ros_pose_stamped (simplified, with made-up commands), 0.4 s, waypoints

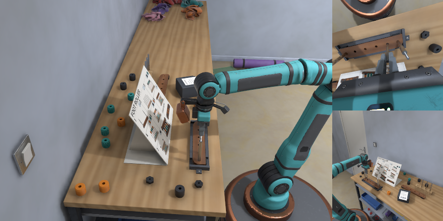R 408 213 997, 2 1 -100, -30 95 0, 9. Base. Camera 164 1198 1824, 31 -75 -58, -92 -38 0
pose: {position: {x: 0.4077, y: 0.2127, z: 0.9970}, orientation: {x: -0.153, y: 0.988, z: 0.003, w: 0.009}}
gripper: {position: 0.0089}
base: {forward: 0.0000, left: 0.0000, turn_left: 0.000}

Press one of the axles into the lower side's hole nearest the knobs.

pose: {position: {x: 0.4076, y: 0.2124, z: 0.9758}, orientation: {x: -0.153, y: 0.988, z: 0.003, w: 0.009}}
gripper: {position: 0.0001}
